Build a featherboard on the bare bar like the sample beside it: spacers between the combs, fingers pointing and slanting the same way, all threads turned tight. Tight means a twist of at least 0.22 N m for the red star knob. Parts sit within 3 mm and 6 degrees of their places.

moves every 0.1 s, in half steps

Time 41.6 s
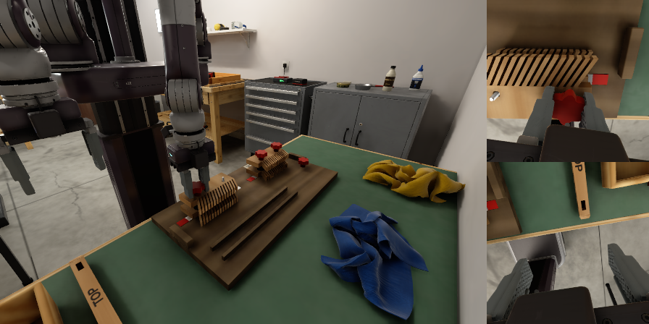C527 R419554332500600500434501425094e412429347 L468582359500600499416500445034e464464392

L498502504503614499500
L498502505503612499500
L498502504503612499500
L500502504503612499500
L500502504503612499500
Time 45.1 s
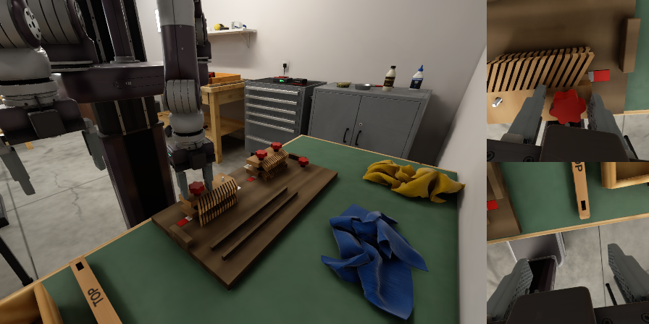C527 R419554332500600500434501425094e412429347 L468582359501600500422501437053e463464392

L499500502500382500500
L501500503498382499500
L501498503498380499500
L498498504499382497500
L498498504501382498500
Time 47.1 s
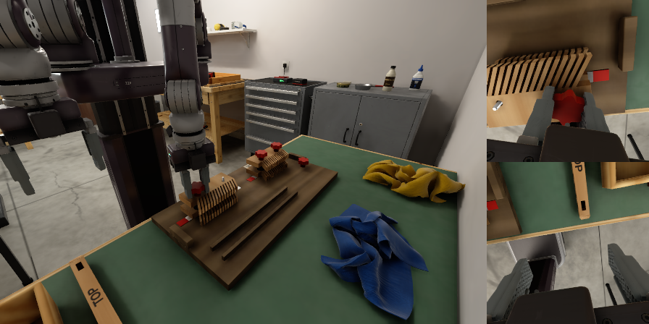C527 R419554332500600500434501425094e412429347 L468583359501600499409500459034e464464392

L498498505502618501500
L498498505502618501500
L500498504504618502500
L500498504504618502500
L500498504503618499500
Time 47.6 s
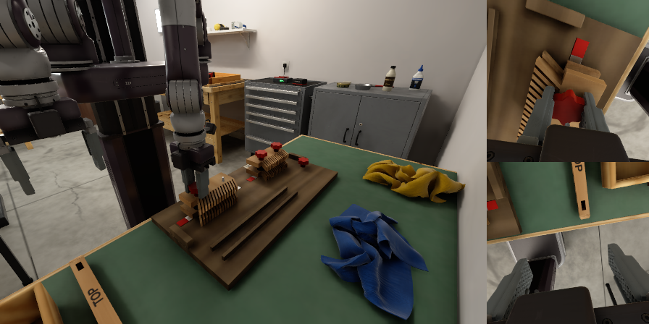C527 R419554332500600500434501425094e412429347 L468583359499600499416500554034e464464392

L499498506501620498500
L500498504503620499500
L500498504503618499500
L500498504503618499500
L500500504503620499500
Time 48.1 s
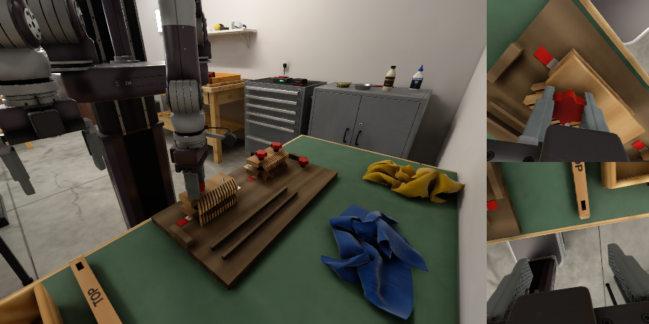C527 R419554332500600500434501425094e412429347 L468583359499600499522501597034e464464392

L501500503503620499500
L501498503503618499500
L501498503501610498500
L501498503501570498500
L499498502
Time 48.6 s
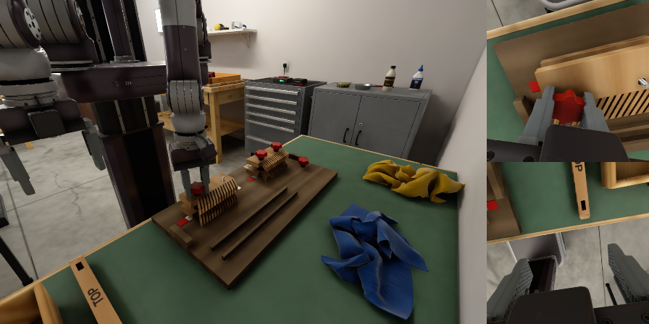C527 R419554332500600500434501425094e412429347 L468583359499600499593501538034e464464392

L499498502501504498500
hold
hold
L501498503503450497519
L501498503503402497500
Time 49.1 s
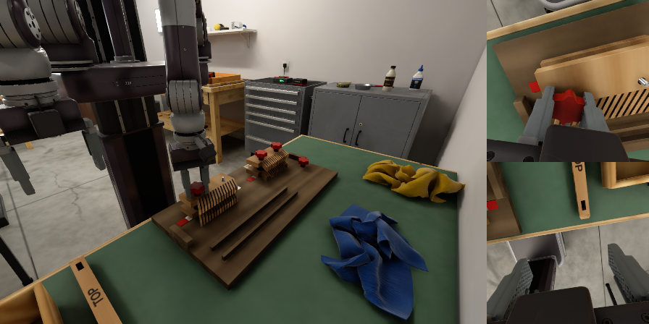C527 R419554332500600500434501425094e412429347 L468583359500600500588500548042e464464392

L501498503502382496500
L498498504501380498500
L498498504499380497500
L501498503499382497500
L501498503501382498500
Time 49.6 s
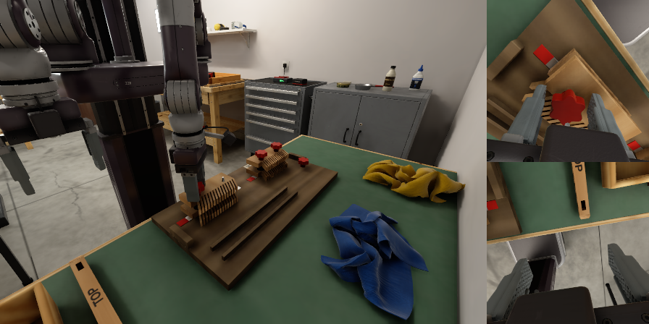C527 R419554332500600500434501425094e412429347 L468583359501600500496500600053e463464392

L501498503500380500500
L499500502499382497500
L499498502499382497500
L499498502498382499500
L501498503498382499500
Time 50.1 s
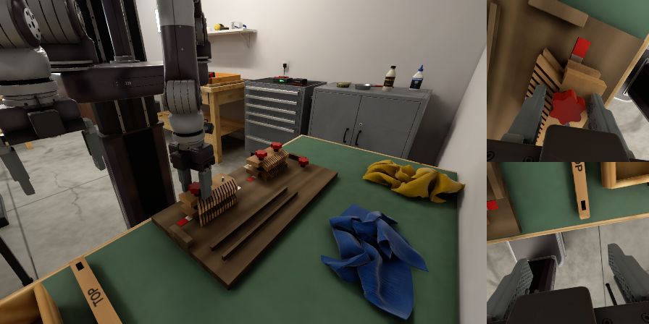C527 R419554332500600500434501425094e412429347 L468583359501600500409500541053e463464392

L501498503501382498500
L499498502501382498500
L499498502498380499500
L500498504498380499500
L500498504498382499500
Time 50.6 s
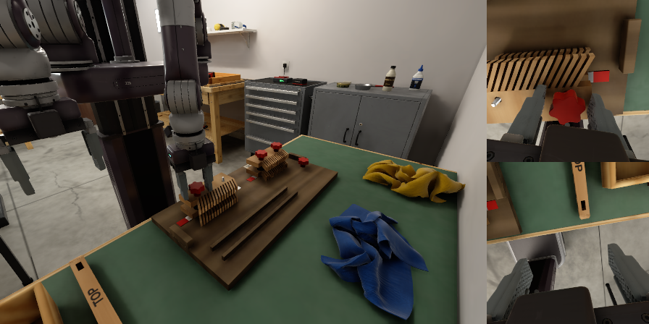C527 R419554332500600500434501425094e412429347 L468583359500600501423501436053e464464392

L499498502499382497500
L499498502501382498500
L499498502500382500500
L501500503498382499500
L501498503499382497500
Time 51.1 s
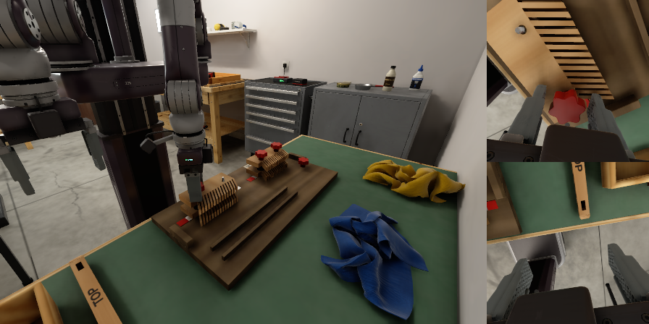C527 R419554332500600500434501425094e412429347 L468583359500600501512501401053e464465392

L499498502499382497500
L499498502499390497460
L498498504498430499460
L499498502498482499460
L501498503500546500490
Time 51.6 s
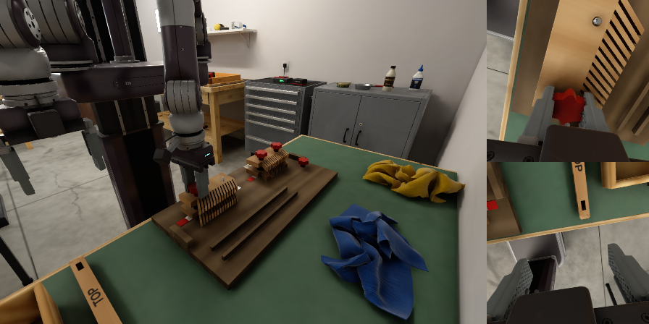C527 R419554332500600500434501425094e412429347 L468583359501600501583500444034e463465392

L501498503501594503490
L499498502501614503490
L498498504499618502500
L498498504499620502500
L498498504501618503500
